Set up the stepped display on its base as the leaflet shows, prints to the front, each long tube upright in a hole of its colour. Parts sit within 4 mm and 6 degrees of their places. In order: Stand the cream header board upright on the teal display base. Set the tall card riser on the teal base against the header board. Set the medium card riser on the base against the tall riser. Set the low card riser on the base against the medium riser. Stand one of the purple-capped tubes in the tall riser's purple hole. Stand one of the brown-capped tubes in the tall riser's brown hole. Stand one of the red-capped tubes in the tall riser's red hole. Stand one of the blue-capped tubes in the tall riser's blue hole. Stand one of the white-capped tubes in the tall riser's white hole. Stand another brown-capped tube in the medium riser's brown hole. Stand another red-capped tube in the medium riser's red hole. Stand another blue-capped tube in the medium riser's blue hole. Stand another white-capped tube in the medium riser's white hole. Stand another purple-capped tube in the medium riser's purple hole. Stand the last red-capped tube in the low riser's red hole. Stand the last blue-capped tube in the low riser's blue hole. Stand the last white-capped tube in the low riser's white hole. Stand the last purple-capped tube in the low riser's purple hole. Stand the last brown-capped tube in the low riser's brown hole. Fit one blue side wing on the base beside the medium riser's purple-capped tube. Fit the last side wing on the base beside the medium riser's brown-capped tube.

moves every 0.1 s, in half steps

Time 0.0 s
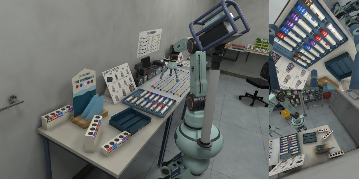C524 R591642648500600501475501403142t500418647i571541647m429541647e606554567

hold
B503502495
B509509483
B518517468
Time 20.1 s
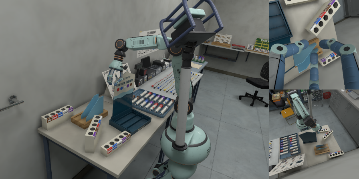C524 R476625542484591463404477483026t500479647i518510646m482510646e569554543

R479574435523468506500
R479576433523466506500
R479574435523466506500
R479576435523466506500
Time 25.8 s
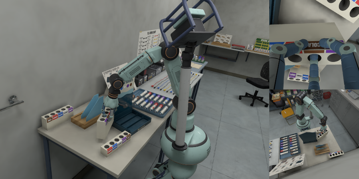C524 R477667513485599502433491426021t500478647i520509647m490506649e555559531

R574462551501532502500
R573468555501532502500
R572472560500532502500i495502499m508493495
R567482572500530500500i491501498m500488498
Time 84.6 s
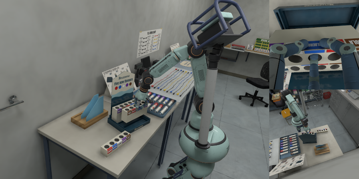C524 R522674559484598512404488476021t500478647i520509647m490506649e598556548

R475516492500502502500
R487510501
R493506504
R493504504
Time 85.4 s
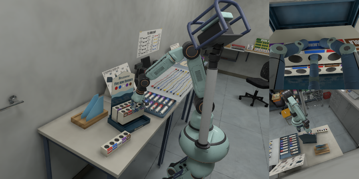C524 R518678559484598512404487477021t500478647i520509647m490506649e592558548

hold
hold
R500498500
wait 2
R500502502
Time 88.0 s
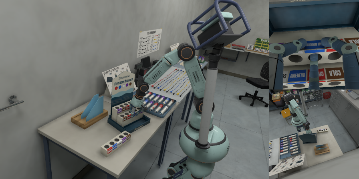C524 R517687560483598511404486477028t500474647i523511647m487507649e585562549

R500494500t500504500
R500484500
R500468498i499499500
R499456494502498500500i497498500
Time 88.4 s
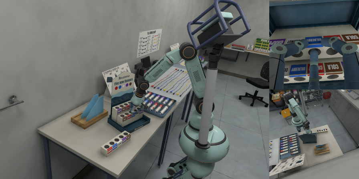C524 R517682560483598512404486477026t500478647i523511647m487507649e588560549

R493460476501498502500
R486470455499498504500i497499500m492505499
R480488431499496506500i497500500m494504499
R475502414498496508500m495503499
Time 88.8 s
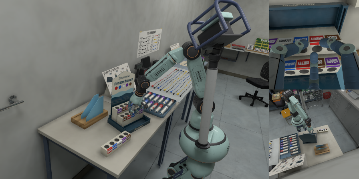C524 R513677548479597511405482474027t500478647i520510647m482510648e591558546

R473510407499494506500i498501499m499501499
R472514405499494504500t500501500
R472518405498496500500
R473520405499496498500
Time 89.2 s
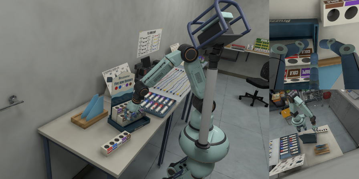C524 R508680527477597510406481471026t500479647i518510646m482511647e585561539

R472524405499494494500
R471526407498494491500
R473524409498494489500
R473524409498494489500
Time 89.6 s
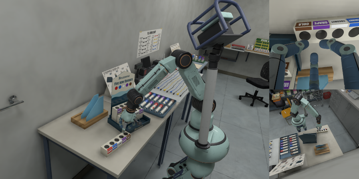C524 R502686506484598509406488467026t500479647i518510646m482511647e575569529

R474522420498494491500
R481518436499496494500
R486512455499498496500
R492508475499498498500
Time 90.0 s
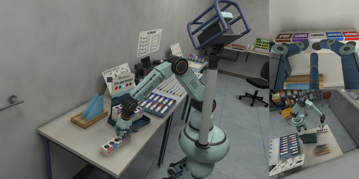C524 R499689493489599509407493465026t500479647i518510646m482511647e568576521

R497504489
R499500496
hold
hold
R500504500
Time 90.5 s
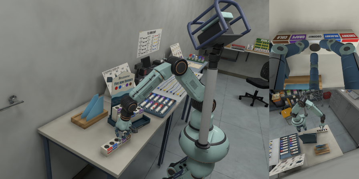C524 R498690492489599509407493464026t500479647i518510646m482511647e568577520

R500510500
R498518500
R498524500
R500528500
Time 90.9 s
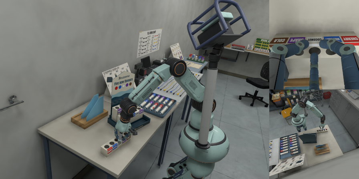C524 R498694492489599509407493464026t500479647i518510646m482511647e566579519

R500528500
R500526500
R500522500
R500514500
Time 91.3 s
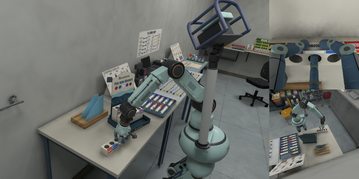C524 R498699492489599509407493464026t500479647i518510646m482511647e564582518

R500508500
hold
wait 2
Rm508495500
hold
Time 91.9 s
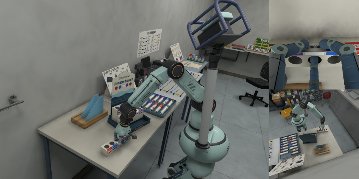C524 R498700492489599508407493464025t500479647i518510646m483510647e563582518

Rm508495500
Rm510494498
Rm510494497
Rm512493496
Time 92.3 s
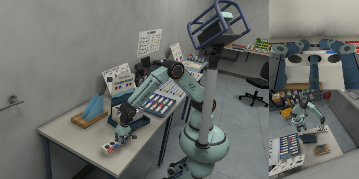C524 R498700492489599508407493464021t500479647i519510647m489506648e564582518

Rm510494496
Ri498502500
hold
Ri497502500
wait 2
R500492500
R500480500
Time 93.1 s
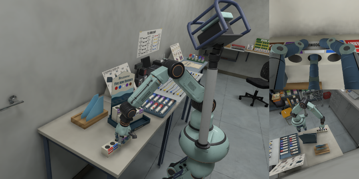C524 R498698492489599509407493464021t500478647i520509647m490506649e564582518

R502462500500502500500
R503444503501506502500
R511432513503512503500
R519428523505518505500
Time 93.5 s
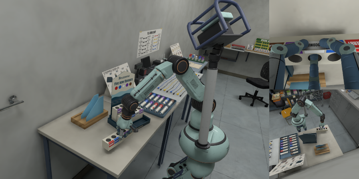C524 R500686494488599511405491471021t500478647i520509647m490506649e569576520

R529444540507520506500
R539462559505516503500
R547486577501508502500
R553504587
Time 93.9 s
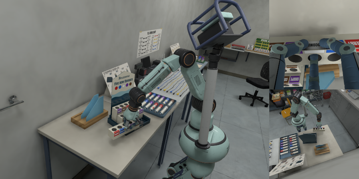C524 R509680508485598514403489479021t500478647i520509647m490506649e579566528

R554512591
R554514591499500498500
R555514589
R551514586
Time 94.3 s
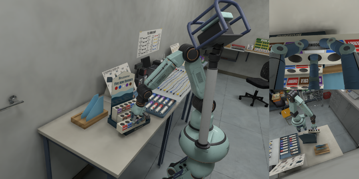C524 R520683528486598513403489479021t500478647i520509647m490506649e587561537

R545512577500500498500
R539512567499500498500
R530510556
R524510547500498500500
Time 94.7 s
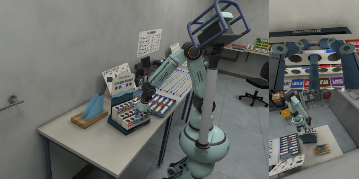C524 R528685543487598512403489479021t500478647i520509647m490506649e592558543

R516508535
R508506525
R502506517
R498506510
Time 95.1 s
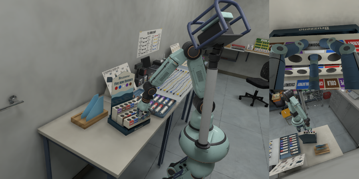C524 R529687548486598512403489478021t500478647i520509647m490506649e592558545

R497506505
R495504503
hold
hold
R500500500
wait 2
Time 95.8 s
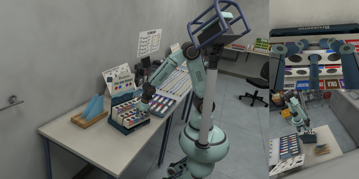C524 R528688548487598512403489478021t500478647i520509647m490506649e591559545

R500502502
R498502501
R495504503502498500500
R495508505502496500500
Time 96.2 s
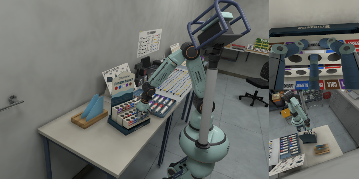C524 R528689549486598512403489477021t500478647i520509647m490506649e590559545

R497516505
R498520501
R500524500
R500524500
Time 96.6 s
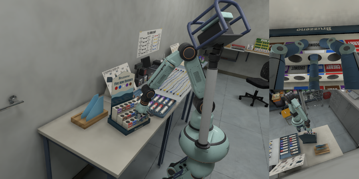C524 R527693549486598512403489477021t500478647i520509647m490506649e587561545

R500522500
R500518500
R502514500
R500508502
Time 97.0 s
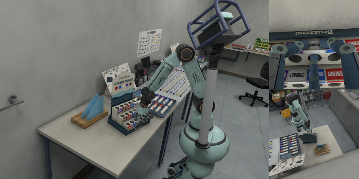C524 R527697549486598512403489477021t500478647i520509647m490506649e583563545

hold
R500500500
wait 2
Rt500501500i498501500m505497498
Rt500501500i499500500m501500500
Rt500498500i502501500m498501500
Rt500496500i503502500m497502500
Rm498501499
Ri502502500
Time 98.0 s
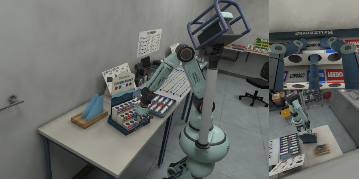C524 R527697550486598512403489477027t500475647i522510647m487507649e583563546

Rt500502500i499501500m495503499
R500492500t500504500i496499500m493504499
R500482500i496499500m494503499
R500464500t500502499
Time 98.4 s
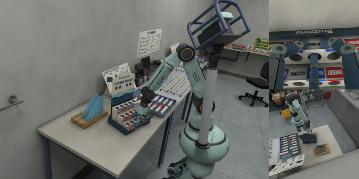C524 R527695550486598512403489477028t500478647i520510647m482510648e585562546

R502452500500504502500
R508450508501516504500
R513456515503532505500m500500499
R518464521502548509500m501500499
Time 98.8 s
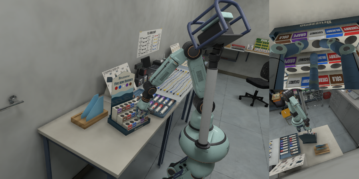C524 R529685551485598515402487489027t500478646i519510647m481511647e594557546

R523472526502558511500
R525476533502564511500
R524480537502564511500
R525484541502564511500
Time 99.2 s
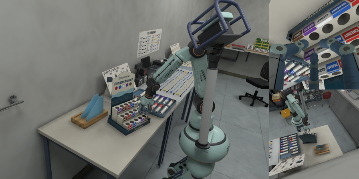C524 R534679559485596522409478534027t500478646i519510647m481511647e601555546

R528488546502564511500
R529492552502564511500
R528498556500564510500
R528504564498564508500
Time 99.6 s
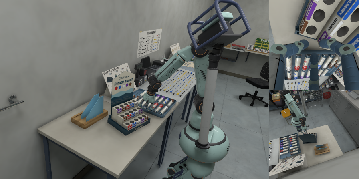C524 R540678570490596528438472573027t500478646i519510647m481511647e604554548

R529508569498564508500
R531510575498564510500
R531512577498564510500
R531514577498564508500
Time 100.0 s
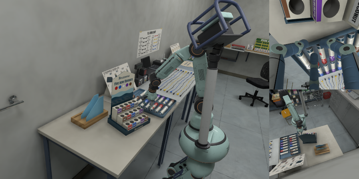C524 R547680587497596528482472594027t500478646i519510647m481511647e603555552

R530516579496564507500
R531514577496562507500
R532514580498564508500
R532514582498566510500
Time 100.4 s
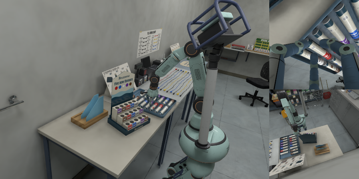C524 R553683605504597523531476592027t500478646i519510647m481511647e599557559

R532516580498564510500
R534516580498564508500
R532514580498564508500
R532514580498564510500
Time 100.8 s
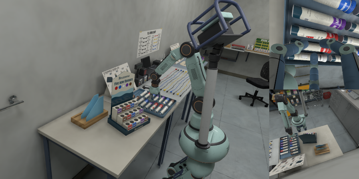C524 R560687622508598517573483566027t500478646i519510647m481511647e596561569

R532516580498564510500
R532516580496564507500t500501500
R532516582496564507500
R532514582498564508500
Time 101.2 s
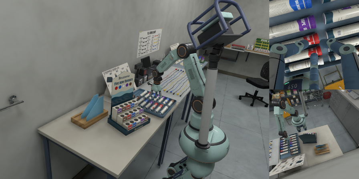C524 R567690640508599510596490525027t500479646i519510647m481511647e595567582

R534514580498564510500
R534516580498564510500
R533516578498562508500
R529514569498554508500
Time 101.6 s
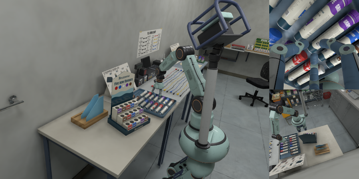C524 R574693658504600504597497476026t500479646i519510647m481511647e597575595

R523510559499546506500
R515506541499532504500
R511504523500520502500
hold
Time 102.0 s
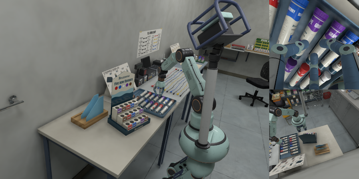C524 R577695667501600501587500451026t500479646i519510647m481511647e599580601

R501502502
R500500500500500500500
hold
Rt500487500i491496499m508495500
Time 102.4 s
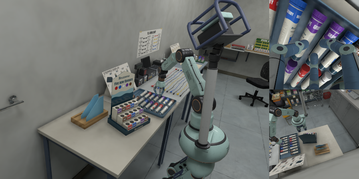C524 R578695668501600501587500450026t500479646i519510647m481511647e600580602

Rt500485500i492497501m507496501
Rt500484500i492496501m507496501
Rt500491500i493496499m507496499
Rm506497499
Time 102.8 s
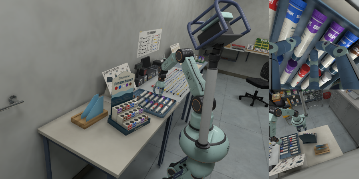C524 R578695668501600501587500450024t500462647i509505647m490506647e600580602

hold
hold
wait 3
R500506500
R500512500
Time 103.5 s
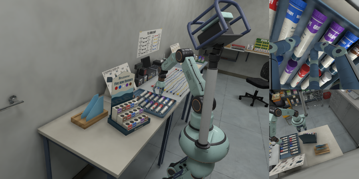C524 R578696668501600501587500450021t500461647i508504647m493504647e599580602

R500522502
R500530502
R500534502502498500500
R500532502
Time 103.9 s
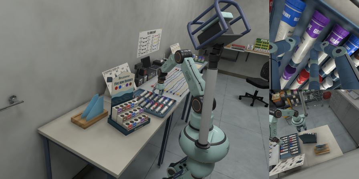C524 R578702668501600502587500451021t500461647i508504647m493504647e598583604

R497522503
R497514503
R498506501
hold
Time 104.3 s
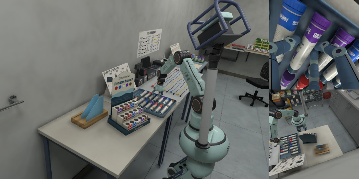C524 R577705669501600502587500451021t500461647i508504647m493505647e598585606

hold
hold
Rt500505500
Rt500516500
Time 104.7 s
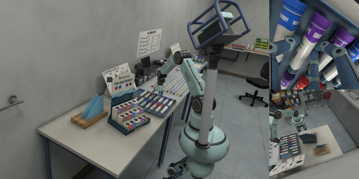C524 R577705668501600502587500451021t500462647i508504647m493505647e598585606

hold
Rt500515500i499499500m501498500
Rt500518497i499495499m501495498
Rt500521495i498492498m502491497
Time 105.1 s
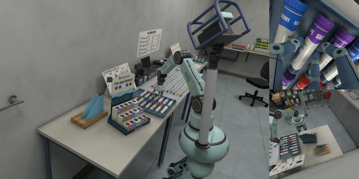C524 R577705669501600502587500451019t500469649i507508647m492508648e598585606

Rt500525491i498488497m502488496
Rt500527489i498484496m503484495
Rt500527488i497483495m505482493
hold
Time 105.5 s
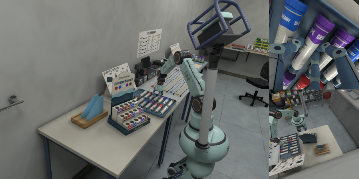C524 R577705669501600502587500451018t500470649i507508648m492508648e598585606

hold
R500490500
R500472498
R496450491501496504500t500509496i500495498m501495498
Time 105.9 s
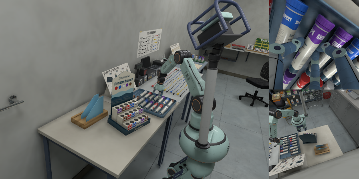C524 R577702669501600502587500451018t500470649i507508648m492508648e598584604

R491436479502490509500t500515493i501491497m502492497
R480438456504478519500t500520491i501488495m503488496
R469448433503468530500t500525489i500485495m504485495
R463454423504462536500t500527488i498484495m505482494
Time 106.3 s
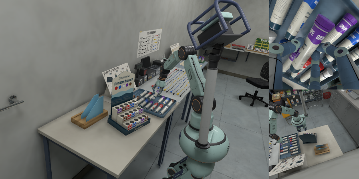C524 R572689659486599504593514466018t500470648i508508646m493508647e602572593

R460456418505460538500t500527487i496482494m506482493
R460458418505460538500
R460458418505458538500
R457458415505458540500
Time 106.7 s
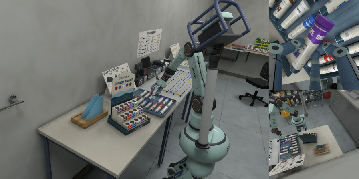C524 R563679641459591499591541496018t500470648i508507647m493508647e607563581

R457458414504458542500
R457458415504456542500
R456458417506456543500
R455456415506456543500
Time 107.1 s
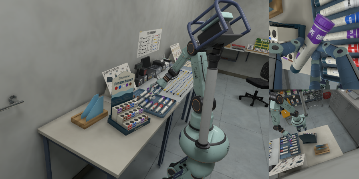C524 R553670621436575486571565525018t500470647i508507647m493508647e610559574

R455458415505456540500
R453460415507456541500
R450460418509460541500
R446466423512464542500
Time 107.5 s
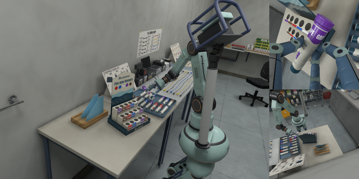C524 R543660602424556467538579547018t500470647i508508647m493508647e609558571

R440470424519468542500
R432476430525474541500
R428480433529478540500
R420486438535484541500
